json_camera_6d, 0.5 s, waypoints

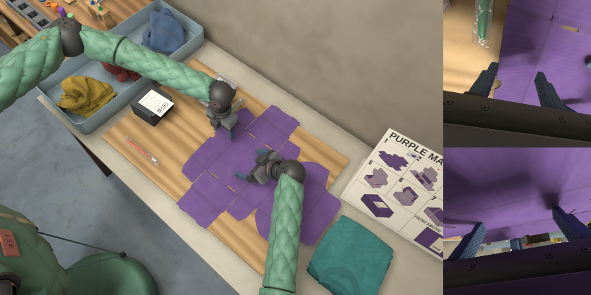R 97 56 1197, -56 -12 82, -65 67 -35, 110. L 8 -58 1227, 7 52 85, 75 53 -39, 62. Base. Camera 1108, -1 -48 -88
{"right": {"position": [0.097, 0.056, 1.197], "rotation": [0.504, 0.734, 0.455, -0.654, 0.668, -0.354], "gripper": 0.110}, "left": {"position": [0.008, -0.058, 1.227], "rotation": [0.653, -0.668, 0.358, 0.754, 0.530, -0.388], "gripper": 0.062}, "base": [0.000, 0.000, 0.000]}

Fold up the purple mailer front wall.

{"right": {"position": [0.095, 0.065, 1.210], "rotation": [0.516, 0.738, 0.435, -0.653, 0.667, -0.358], "gripper": 0.110}, "left": {"position": [0.038, -0.052, 1.180], "rotation": [0.656, -0.665, 0.357, 0.731, 0.443, -0.519], "gripper": 0.053}, "base": [0.000, 0.000, 0.000]}
